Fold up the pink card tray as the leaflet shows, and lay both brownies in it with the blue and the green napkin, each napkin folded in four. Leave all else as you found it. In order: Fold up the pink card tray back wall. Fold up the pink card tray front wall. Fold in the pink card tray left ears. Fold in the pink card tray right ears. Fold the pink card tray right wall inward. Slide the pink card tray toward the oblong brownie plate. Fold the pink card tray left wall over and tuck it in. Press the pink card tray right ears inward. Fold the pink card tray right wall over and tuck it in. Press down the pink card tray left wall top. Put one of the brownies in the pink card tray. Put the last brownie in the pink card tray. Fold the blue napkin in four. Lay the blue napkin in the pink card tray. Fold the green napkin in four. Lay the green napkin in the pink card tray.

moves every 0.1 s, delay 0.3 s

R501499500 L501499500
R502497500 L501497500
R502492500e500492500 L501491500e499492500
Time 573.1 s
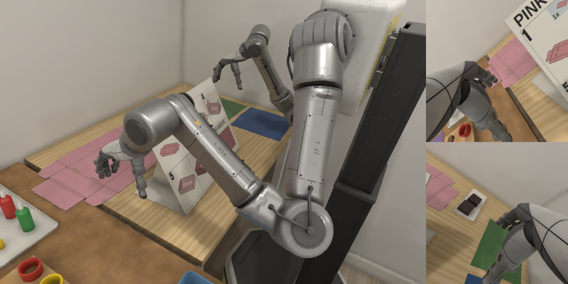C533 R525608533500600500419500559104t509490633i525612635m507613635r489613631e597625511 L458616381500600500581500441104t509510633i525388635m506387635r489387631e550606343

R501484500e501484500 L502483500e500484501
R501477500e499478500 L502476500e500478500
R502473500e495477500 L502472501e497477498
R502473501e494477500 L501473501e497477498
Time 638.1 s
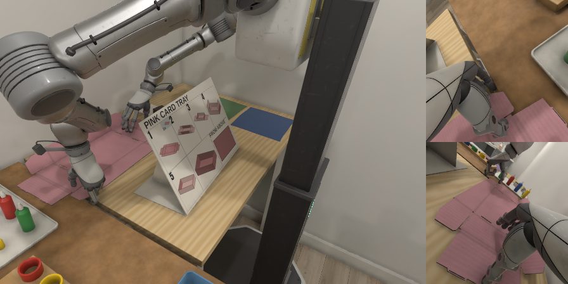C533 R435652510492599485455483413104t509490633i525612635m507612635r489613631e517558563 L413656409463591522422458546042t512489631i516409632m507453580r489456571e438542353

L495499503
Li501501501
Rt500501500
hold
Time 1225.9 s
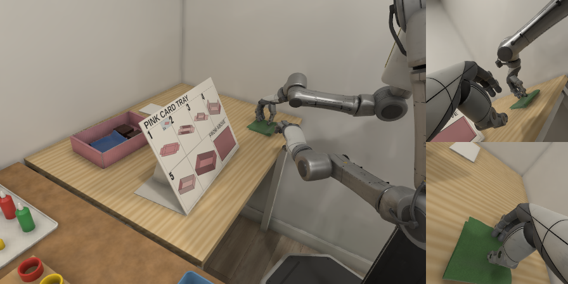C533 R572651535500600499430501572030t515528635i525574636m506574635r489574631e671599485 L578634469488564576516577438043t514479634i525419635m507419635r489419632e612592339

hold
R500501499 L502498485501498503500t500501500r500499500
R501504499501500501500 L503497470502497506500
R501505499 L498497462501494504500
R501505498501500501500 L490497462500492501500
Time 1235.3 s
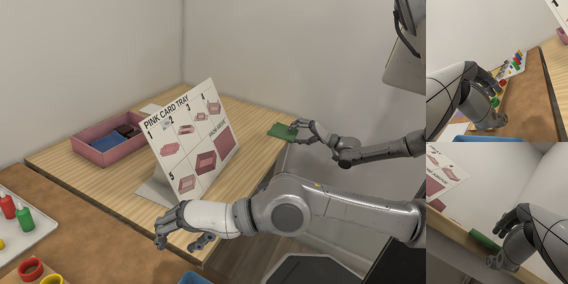C533 R603656516424550541456413524044t514522634i525582635m506582635r489581631e692599440 L492620343458591504590542491044t514479634i525419635m507419635r489418632e622586331

R501499500t500503500i500496500m500495500r500495500
R501499500t500503500i500496500m500495500r500495500
Rt500503500i500496500m500495500r500495500
Rt500503500i500496500m500495500r500495500
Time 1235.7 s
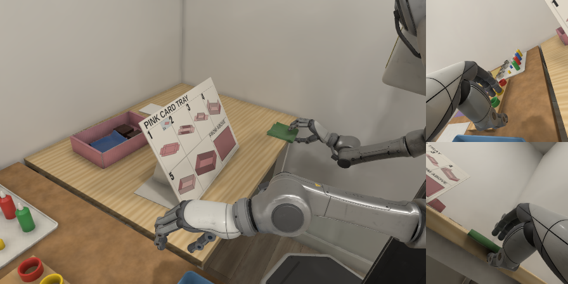C533 R602655517424550541456413524035t514525634i525576635m506576635r489575631e692599440 L492620343458591504590542491044t514479634i525419635m507419635r489418632e622586331

Rt501503500i500496500m500495500r500495500
Rt501503500i500496500m500495500r500495500
Rt501504500i500496500m500495500r500495500
Ri500496500m500495500r500495500
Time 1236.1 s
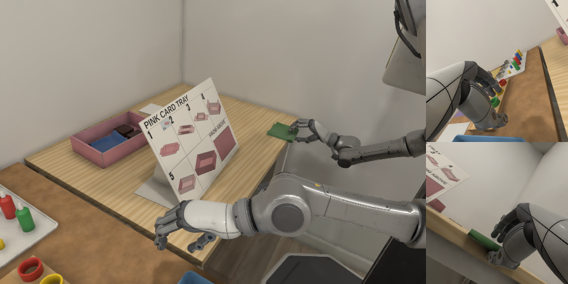C533 R602655516424550541456413524027t515528634i525572635m506570635r489570631e692599440 L492620343458591504590542491044t514479634i525419635m507419635r489418632e622586331

Rt501504500i500496500m500495500r500495500
Rt501504500i500496500m500495500r500494500
Ri500496500m500495500r500494500
Rt501504500i500496500m500495500r500494500
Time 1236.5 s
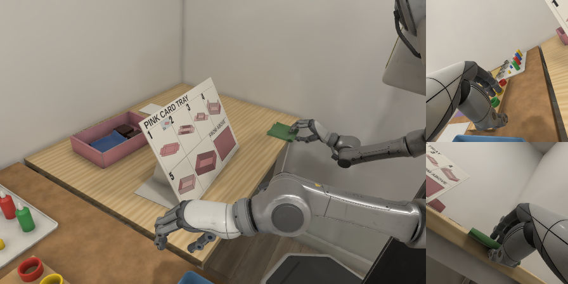C533 R603655516424550541456413524016t516533634i525566635m506563635r489563632e692599440 L492620343458591504590542491044t514479634i525419635m507419635r489418632e622586331

Ri500495500m500495499r500494500
Rt501504501i500495500m500495500
Rt501504501i500495500m500495500
Rt501506500i500495500
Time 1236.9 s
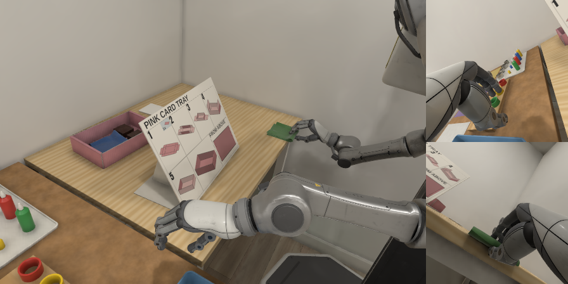C533 R603655516424550541456413524006t516537634i525561635m506557636r489555632e692599440 L492620343458591504590542491044t514479634i525419635m507419635r489418632e622586331

Rt502509499i500494499
Rt501510497i499496498m500495497
Rt502519494i497492497m500492496
Rt503527490i496488495m499490495
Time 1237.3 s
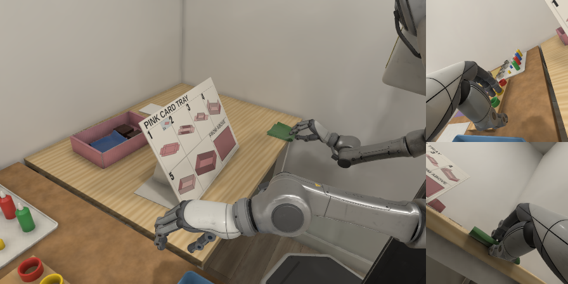C533 R602655516424550541456413524001t516538636i525556636m506554637r489552632e692599440 L492620343458591504590542491044t514479634i525419635m507419635r489418632e622586331

Rt503528489i497487494m499489494
Rt503527489
Rt503527489
Rt503527490i497487495
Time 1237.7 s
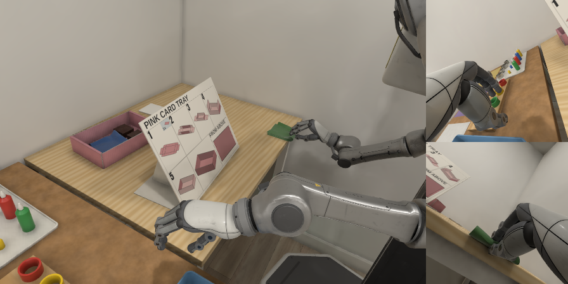C533 R602655516424550541456413524000t517540636i524554636m507556638r489552632e692599440 L492620343458591504590542491044t514479634i525419635m507419635r489418632e622586331

R500500500t503526490
Rt503526490
Rt503526490
Rt503527490
